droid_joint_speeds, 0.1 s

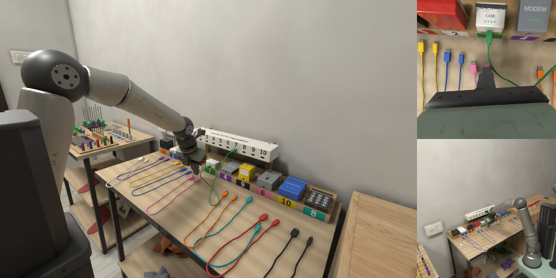R joints 71 15 -15 108 9 36 -11, 99 -534 48, 6 -36 -93, -99 -16 0, 0. Torso joints 248. Base. Camera -393 -30 423, 62 -72 -31, -76 -65 2

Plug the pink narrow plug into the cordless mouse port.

[0.18, 0.06, 0.12, 0.14, 0.24, -0.22, -0.34, 0.77, 0.000, 0.000, 0.000, 0.00]
